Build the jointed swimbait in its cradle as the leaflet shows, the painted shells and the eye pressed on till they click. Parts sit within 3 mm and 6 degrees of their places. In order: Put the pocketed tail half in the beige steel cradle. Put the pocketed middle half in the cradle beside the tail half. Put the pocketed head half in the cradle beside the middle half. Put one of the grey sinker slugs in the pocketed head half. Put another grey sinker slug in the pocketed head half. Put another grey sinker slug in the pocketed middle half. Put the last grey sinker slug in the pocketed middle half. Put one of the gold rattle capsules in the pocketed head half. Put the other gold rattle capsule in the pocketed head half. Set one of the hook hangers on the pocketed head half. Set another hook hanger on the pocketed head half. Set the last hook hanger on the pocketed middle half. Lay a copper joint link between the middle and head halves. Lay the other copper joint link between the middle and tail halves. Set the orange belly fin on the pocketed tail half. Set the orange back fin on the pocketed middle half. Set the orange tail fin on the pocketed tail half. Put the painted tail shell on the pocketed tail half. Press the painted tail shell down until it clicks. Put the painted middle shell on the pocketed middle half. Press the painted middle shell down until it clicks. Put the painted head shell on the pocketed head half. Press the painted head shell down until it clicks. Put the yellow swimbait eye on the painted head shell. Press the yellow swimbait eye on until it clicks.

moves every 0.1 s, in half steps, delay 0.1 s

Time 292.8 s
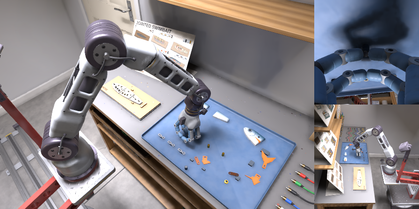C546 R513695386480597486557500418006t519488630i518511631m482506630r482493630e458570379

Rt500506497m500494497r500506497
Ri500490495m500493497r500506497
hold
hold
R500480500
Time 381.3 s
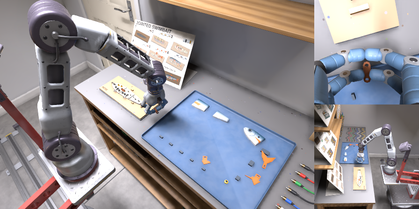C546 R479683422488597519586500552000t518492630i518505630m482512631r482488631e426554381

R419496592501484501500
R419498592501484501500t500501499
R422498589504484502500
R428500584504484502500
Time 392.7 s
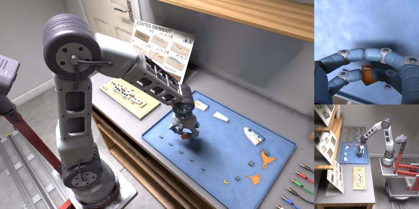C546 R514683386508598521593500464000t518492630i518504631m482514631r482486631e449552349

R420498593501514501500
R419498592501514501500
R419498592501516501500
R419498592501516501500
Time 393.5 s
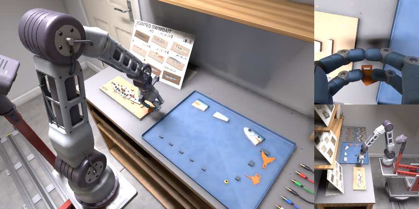C546 R477682428513598518582500443000t518492630i518505630m482514631r482486631e436552361

R422498592501516501500
R426500585501514501500
R438512571500512500500
R451526556501510499500
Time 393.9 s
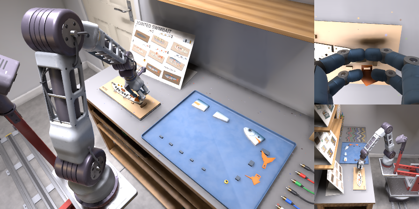C546 R460682447515598516575500434000t518492630i518505630m482514631r482486631e432554371

R472534534
R488534514501502501500
R498520504
hold
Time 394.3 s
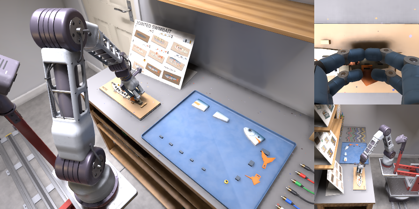C546 R455688453516597516573500431000t518492630i518505630m482514631r482486631e431558381

R500500500
hold
hold
R499504499497502503500
R499508499494502505500
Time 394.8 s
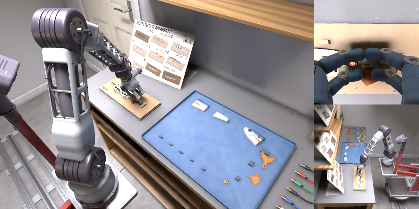C546 R455689453515598516573500431000t518492630i518505630m482514631r482486631e431558382

R500510500
R500510500
R500508500
R500506500
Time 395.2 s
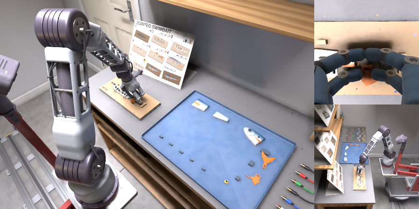C546 R455691453513598514572500431000t518492630i518505630m482514631r482486631e432559384

R500506500
R500508500
R500506500
R500506500
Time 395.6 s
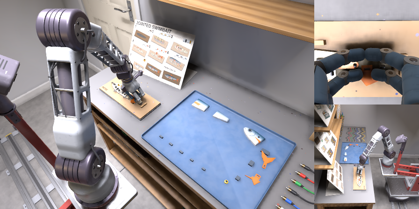C546 R455693453513598513572500431000t518492630i518505630m482514631r482486631e432560385

hold
hold
hold
hold
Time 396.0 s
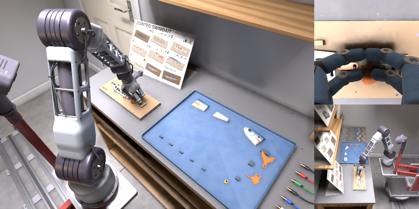C546 R455693453513598513572500431000t518492630i518505630m482514631r482486630e432560385

hold
R500500500
R500498500t500499500i500500499m500498499r500502499
Rt500495500i500507500m500500499r500499499
R500496500t500491501i500513501m500503500r500497500
R500490500t500491500i500513501r500496500
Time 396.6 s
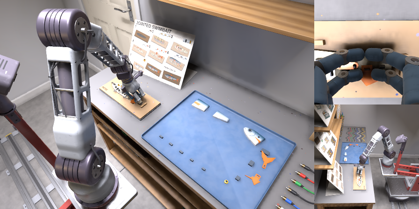C546 R455693453513598513572500431003t518489630i518508630m482514630r482486630e432560385

R500482500
R501470499t500498500i500504500
R507458493i500501500
R529450473497500503500t500501500
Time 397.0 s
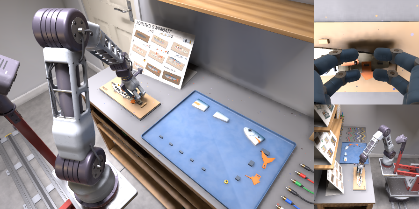C546 R455689453513598514572500431021t518481630i518518631m482517630r482482630e432558382

R553452448496500504500i500499500
R573472426494500505500
R585492415494500505500
R591502413493500507500
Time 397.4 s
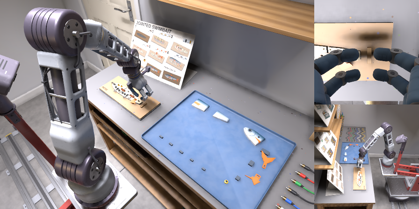C546 R467680441510599511572500431019t518482630i518518631m482517631r482482630e434554371

R591504410493500507500
R591506410491498505500
R591504410493498504500
R591502410493500504500
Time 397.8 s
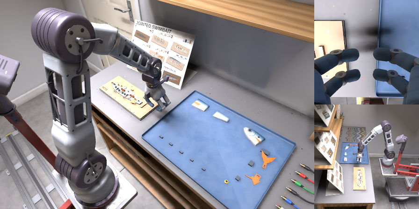C546 R487681421505600506573501432019t518482630i518518631m482517631r482482630e441553364

R591502410491500505500
R592504411491500505500
R592506411491500505500
R591504410493498504500
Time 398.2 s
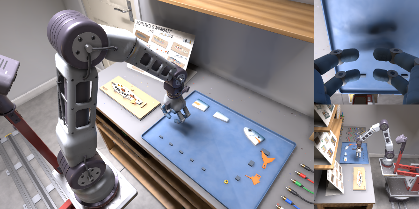C546 R504682404500600502573501431019t518482630i518518631m482517631r482482630e449554360

R592504411493498504500
R592502411491500505500
R591504413491500505500
R591504410491500505500
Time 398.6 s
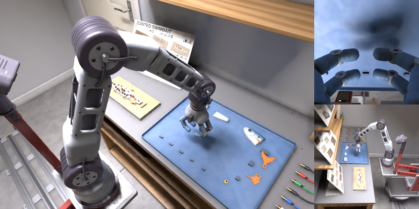C546 R523682385496600497573501432019t518482630i518518631m482517631r482482630e461558356

R592504411490498504500
R592504411491498505500
R591504413493500504500
R591506410493500504500
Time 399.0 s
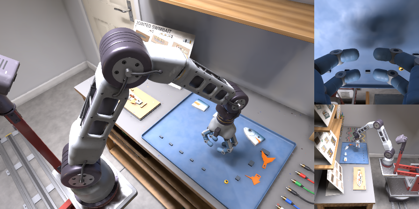C546 R545683363490599492574501433019t518482630i518518631m482517631r482482630e475564352

R590504411491498505500
R590504414491498505500
R585506418493500504500
R569522430494500503500
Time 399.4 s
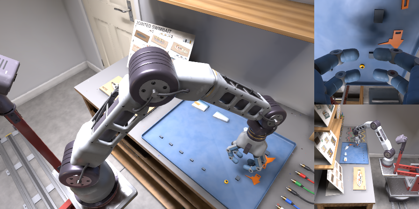C546 R565684344486598487574501433019t518482630i518518631m482517631r482482630e490574346

R553538448494500503500
R529542473
R512538489
R503522497
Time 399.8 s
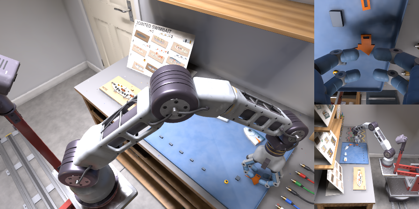C546 R574691334484597484574501433019t518482630i518518631m482517631r482482630e501584341

R500510500
hold
hold
R499514501500498500500
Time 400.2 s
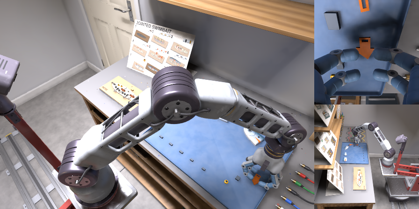C546 R574693334485597484574500433019t518482630i518518631m482517631r482482630e502585341

R497528503r500501500
R499532501499498499500
R500524500
R501514501500500500500
